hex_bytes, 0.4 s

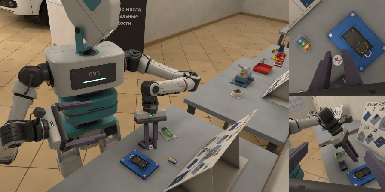R -143 519 674, 80 17 58, 46 43 -77, 128. L 76 720 766, 9 95 -30, -96 0 -27, 23. Base. Camera 788, 3 52 85, 100 -7 0

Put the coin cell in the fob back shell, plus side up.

8008008008008008000008A7AF58D47F57CC817D65800800800
